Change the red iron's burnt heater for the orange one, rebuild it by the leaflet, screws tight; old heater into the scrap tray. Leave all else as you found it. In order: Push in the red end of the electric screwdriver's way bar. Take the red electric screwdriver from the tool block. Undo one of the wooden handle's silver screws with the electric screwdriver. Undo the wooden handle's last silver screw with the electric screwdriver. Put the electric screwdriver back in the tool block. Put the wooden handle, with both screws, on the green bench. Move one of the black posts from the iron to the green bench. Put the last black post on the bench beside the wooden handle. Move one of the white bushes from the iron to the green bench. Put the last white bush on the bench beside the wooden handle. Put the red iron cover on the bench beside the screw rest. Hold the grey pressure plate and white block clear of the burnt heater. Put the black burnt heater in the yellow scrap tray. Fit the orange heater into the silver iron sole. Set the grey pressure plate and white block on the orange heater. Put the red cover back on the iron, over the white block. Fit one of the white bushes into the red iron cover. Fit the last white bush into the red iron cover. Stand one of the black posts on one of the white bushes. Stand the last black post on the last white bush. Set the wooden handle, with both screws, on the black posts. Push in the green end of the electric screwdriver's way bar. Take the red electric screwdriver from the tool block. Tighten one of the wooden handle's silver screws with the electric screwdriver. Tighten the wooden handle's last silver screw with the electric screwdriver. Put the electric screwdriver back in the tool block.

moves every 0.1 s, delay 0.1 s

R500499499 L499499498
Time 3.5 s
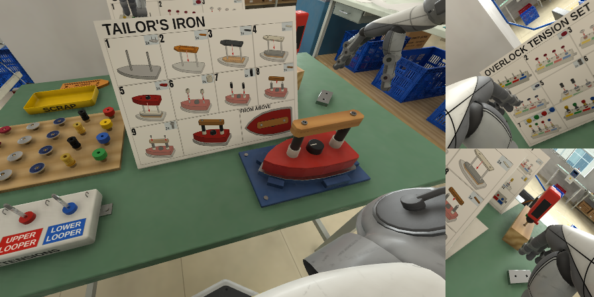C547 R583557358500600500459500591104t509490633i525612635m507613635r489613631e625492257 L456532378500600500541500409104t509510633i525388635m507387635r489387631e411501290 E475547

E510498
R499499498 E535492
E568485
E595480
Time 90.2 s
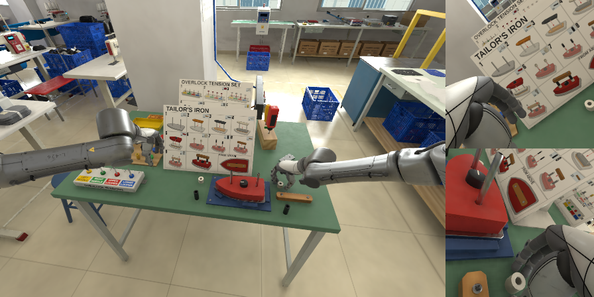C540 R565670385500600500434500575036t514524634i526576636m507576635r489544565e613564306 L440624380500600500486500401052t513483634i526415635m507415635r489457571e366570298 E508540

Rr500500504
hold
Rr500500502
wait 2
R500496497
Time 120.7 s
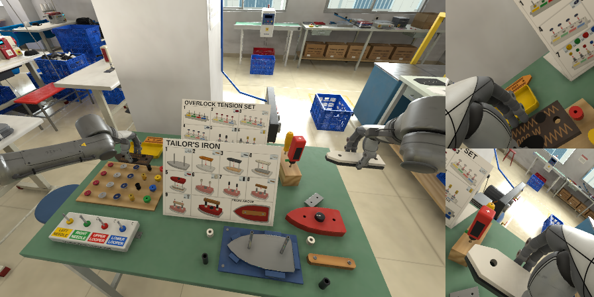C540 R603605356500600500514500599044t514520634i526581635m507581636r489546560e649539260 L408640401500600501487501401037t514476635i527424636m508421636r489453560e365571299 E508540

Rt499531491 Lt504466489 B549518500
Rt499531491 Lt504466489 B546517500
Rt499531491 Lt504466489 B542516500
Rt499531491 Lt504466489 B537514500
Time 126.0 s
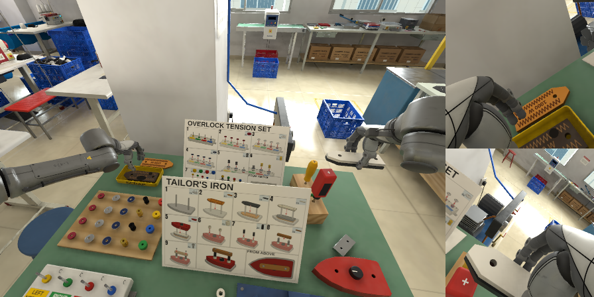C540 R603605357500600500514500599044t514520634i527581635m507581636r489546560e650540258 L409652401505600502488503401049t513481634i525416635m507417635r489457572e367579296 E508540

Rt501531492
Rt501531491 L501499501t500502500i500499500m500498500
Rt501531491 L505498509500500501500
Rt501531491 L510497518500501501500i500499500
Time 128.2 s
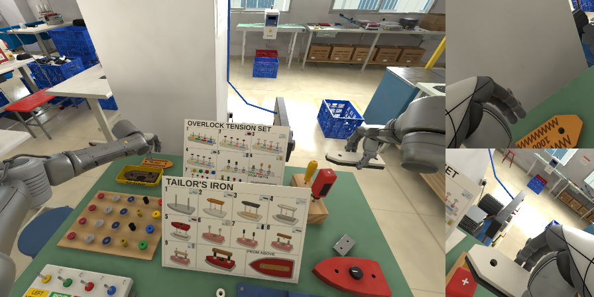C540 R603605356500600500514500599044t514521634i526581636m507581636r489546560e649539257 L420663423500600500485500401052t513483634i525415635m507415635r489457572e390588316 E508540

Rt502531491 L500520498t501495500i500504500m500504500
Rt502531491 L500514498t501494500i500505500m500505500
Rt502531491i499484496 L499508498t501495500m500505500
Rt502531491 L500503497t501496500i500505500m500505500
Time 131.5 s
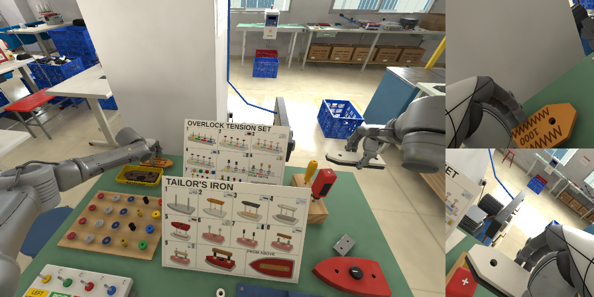C540 R603605356500600500514500599044t514520634i526581635m507581636r489546560e649539257 L420668423499600500485500401038t514477635i525424635m507422635r489453560e392591316 E508540

Rt501531491 Lt504466489
Rt501531491 L500490498t504466489
R500497498t501531491 L500480497t504466489
Rt501531491 L498471495500495500500t504466489
Rt501531491 L498465493500489499500t504466489
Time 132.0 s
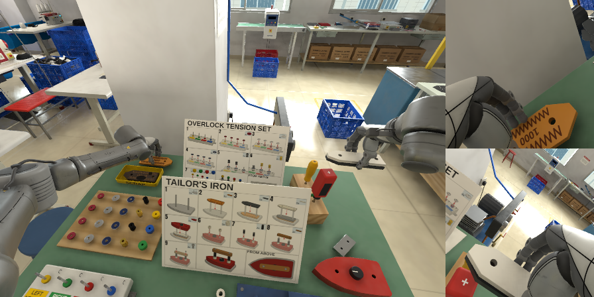C540 R603605356500600500514500599044t514521634i526581635m507581636r489546560e649539257 L420664422499600501485501401038t514477635i525424635m507422635r489453560e390589315 E508540

Rt501531491 L497461491500485499500t504466489
Rt501531491 L496460490500484500500t504466489e490484498
Rt501531491 L496460490500484500500t504466489
Rt501531491 L497460491500485500500t504466489
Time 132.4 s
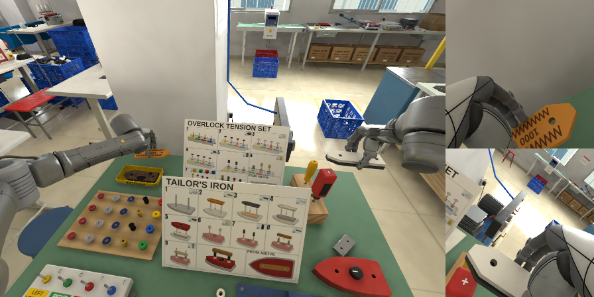C540 R603605356500600500514500599044t514520634i526581635m507581636r489546560e650539257 L418648419500600501505501400038t514477635i525424635m507422635r489453560e383583312 E508540

Rt501531491 L497460491499484500500t504466489
R500497498t501531491 L497459491499484500500t504466489
Rt501531491 L496459490499484500500t504466489
Rt501531491 L496460490499484500500t504466489e501482506
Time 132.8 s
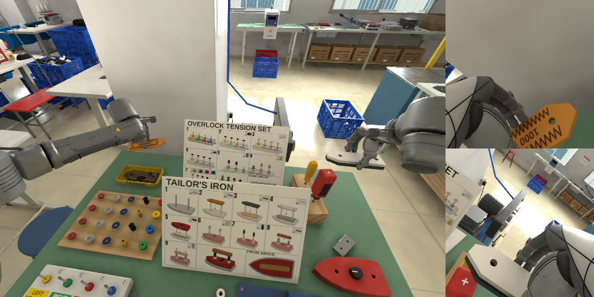C540 R603605356500600500514500599044t514521634i526581635m507581636r489546560e650539257 L417632416500600501529501404038t514477635i525424635m507422635r489453560e380577312 E508540

Rt501531491 L495462488499484500500t504466489
Rt501531491 L495467485499484500500t504466489
Rt501531491 L492474480499484500500t504466489
Rt501531491 L490481475499485500500t504466489
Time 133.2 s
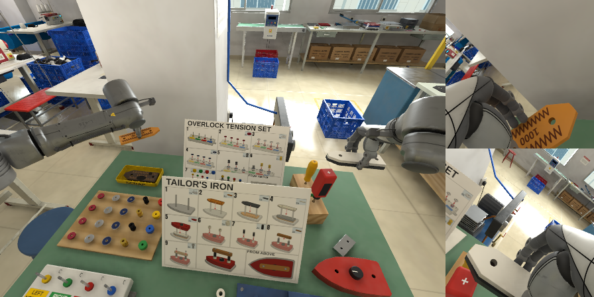C540 R603605356500600500514500599044t514520634i526581635m507581636r489546560e649539257 L414615410500600501553501415038t514477635i525424635m507422635r489453560e378569312 E508540

Rt501531491 L487488470500484500500t504466489
Rt501531491 L485494466499484500500t504466489
Rt501531491 L484499463499484500500t504466489e488496488
Rt501531491 L484501463499484500500t504466489
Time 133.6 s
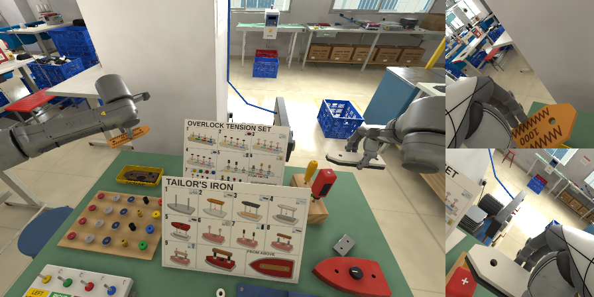C540 R603605356500600500514500599044t514521634i526581635m507581636r489546560e650539257 L409611398500600502572501430038t514477635i525424635m507422635r489453560e372567306 E508540

Rt501531491 L485503464499485500500t504466489
Rt501531491 L485505466498485500500t504466489
Rt501531491 L488505472498488500500t504466489
Rt501531491 L492504479499492500500t504466489
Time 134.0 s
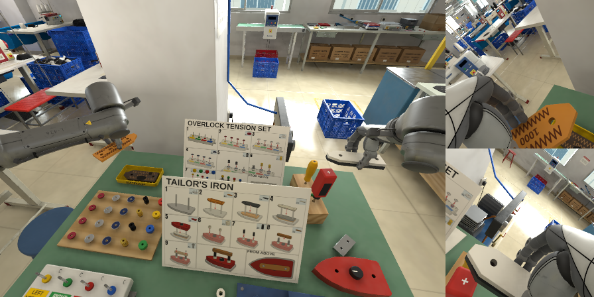C540 R603605356500600500514500599044t514520634i526581635m507581636r489546560e650539257 L403612385500600502584501446038t514477635i525424635m507422635r489453560e367567301 E508540

Rt501531491 L496503487499495500500t504466489
Rt500531491 Lt504466489
Rt500531491 Lt504466489
Rt500531491 Lt504466489
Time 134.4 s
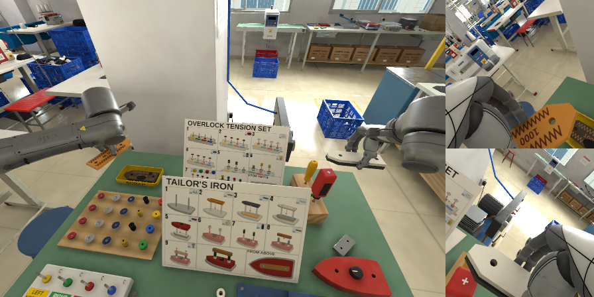C540 R603605356500600500514500599044t514520634i526581635m507581636r489546560e650539257 L401614379500600501588501453038t514477635i525424635m507422635r489453560e365567298 E508540

Rt500531491 Lt504466489
Rt500531491 Lt504466489 B498498500
Rt500531491 Lt504466489 B492494500
Rt500531491 Lt504466489 B484489500
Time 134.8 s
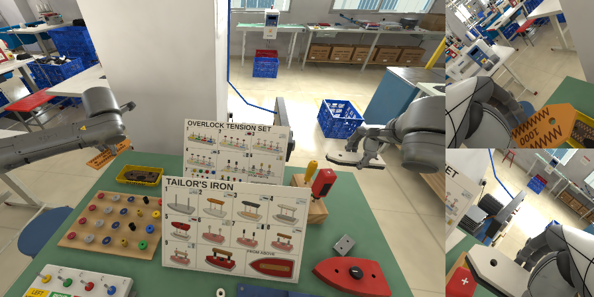C540 R603605356500600500514500599044t514521634i526581635m507581636r489546560e650539256 L401614379500600500588500453038t514477635i525424635m507422635r489453560e366567297 E508540

Rt500531491 L501496495t504466489 B476483499
Rt500531491 Lt504466489 B469478499
Rt500531491 Lt504466489 B463474500
Rt500531491i499485497 Lt504466489 B458470500
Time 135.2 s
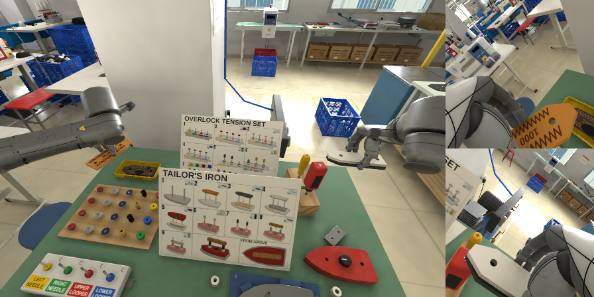C540 R603604356500600500514500599044t514520634i526581635m507581636r489546560e651539254 L401614379500600500588500453038t514477635i525424635m507422635r489453560e367566295 E508540

Rt500531491 Lt504466489 B453466499
Rt500531491 Lt504466489 B449463499
Rt500531491 Lt504466489 B446461499
Rt500531491 Lt504466489 B444460499
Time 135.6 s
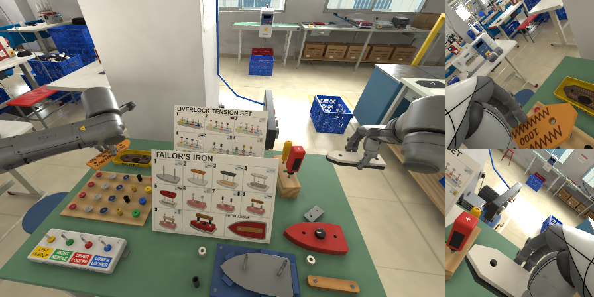C540 R603605356500600500514500599044t514520634i527581635m507581636r489546560e650539256 L401614379500600500588500453038t514477635i525424635m507422635r489453560e366567297 E508540

Rt500531491 Lt504466489 B443460499
Rt500531491 Lt504466489 B444460499
Rt500531491 Lt504466489 B445461499
Rt500531491 Lt504466489 B447462499
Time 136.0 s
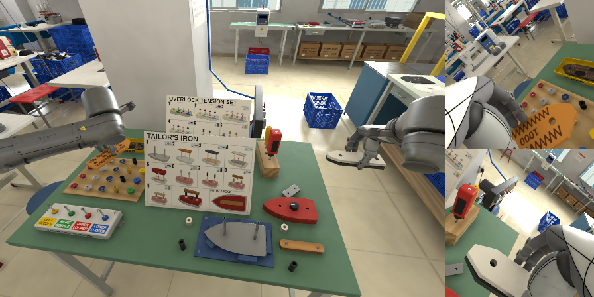C540 R603605356500600500514500599044t514520634i527581635m507581636r489546560e651539254 L401614379500600500588501453038t514477635i525424635m507422635r489453560e367567295 E508540

Rt500531491 Lt504466489 B451465499
Rt500531491 Lt504466489 B456468499
Rt500531491 Lt504466489 B461472500
Rt500531491 Lt504466489 B467476500
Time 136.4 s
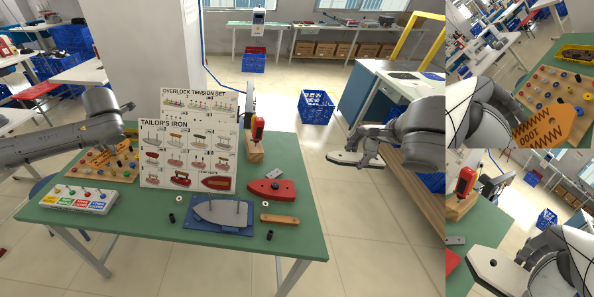C540 R603605357500600500514500599044t514520634i527581635m507581636r489546560e650540256 L401613380499600501588501453038t514477635i525424635m507422635r489453560e366567297 E508540

Rt500531491 Lt504466489 B473481499
Rt500531491 Lt504466489 B480486499
Rt500531491 Lt504466489 B488492500
Rt500531491 Lt504466489
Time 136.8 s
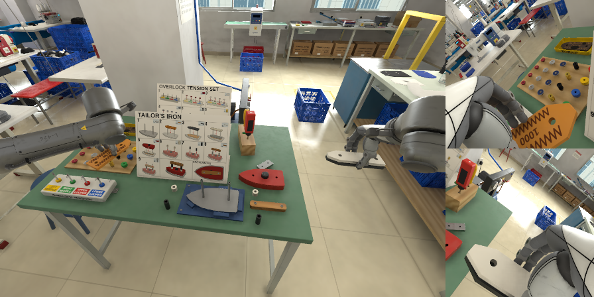C540 R603605357500600500514500599044t514520634i527581635m507581636r489546560e649540259 L401614380499600501588501453038t514477635i525424635m507422635r489453560e365567299 E508540

Rt500531491 Lt504466489
Rt500531491 Lt504466489
Rt500531491 Lt504466489
Rt500531491 Lt504466489
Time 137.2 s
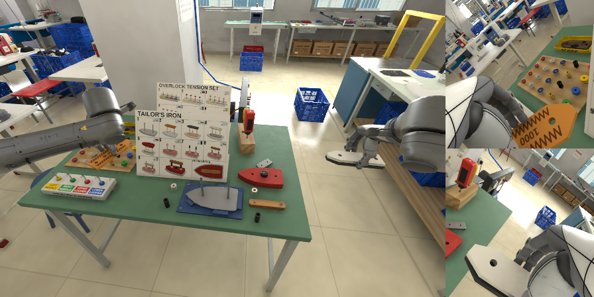C540 R603605356500600500514500599044t514520634i527581635m507581636r489546560e650539257 L401614379500600500588500453038t514477635i525424635m507422635r489453560e366567297 E508540

Rt500531491 Lt504466489
Rt500531491 Lt504466489
Rt500531491 Lt504466489
Rt500531491 Lt504466489
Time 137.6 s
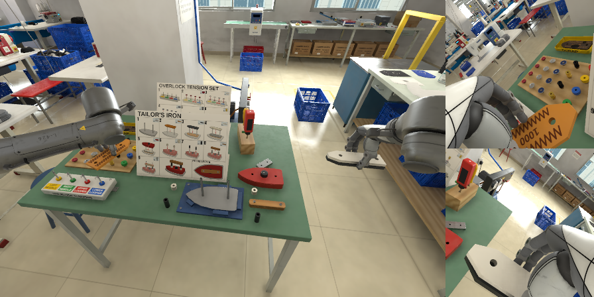C540 R603605356500600500514500599044t514520634i527581635m507581636r489546560e649539258 L401614379500600501588501453038t514477635i525424635m507422635r489453560e365567298 E508540

Rt501531491 Lt504466489
Rt501531491 L500500498t504466489
Rt501531491 L500507497t504466489
Rt501531491i498485497 L499517497t504466489
